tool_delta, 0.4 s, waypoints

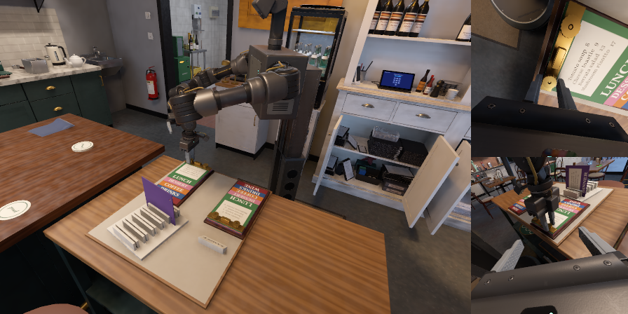R -259 542 1128, 36 36 -86, -92 -4 -40, 110. L -193 635 988, 0 100 1, -36 1 -93, 30. Base. Camera 1546, 3 52 85, 100 -6 0

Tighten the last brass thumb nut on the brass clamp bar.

R501500501500500500500 L500500500500500531470
